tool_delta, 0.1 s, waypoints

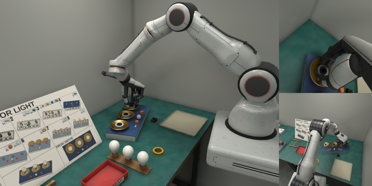R -58 531 1143, -1 100 0, 58 1 82, 32, tips 20 38 177, 34 91 178, 9 93 178, -14 58 87, -30 57 79. Base. Camera 594, 0 37 93, 100 1 0

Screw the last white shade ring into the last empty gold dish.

R500501502499499578484t502508499i499498499m500498499r500501499l500500499 B500500500
